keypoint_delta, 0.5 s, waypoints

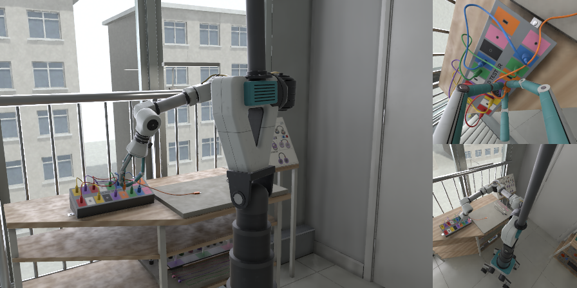R -382 426 1428, -42 90 13, 53 36 -77, 7, tips 0 -9 198, 10 5 200, -8 4 199. Base. Camera 533, 0 18 98, 100 1 0

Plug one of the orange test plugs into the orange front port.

R495523496506498513499496524t500507498i487494495m512494495 B500500500
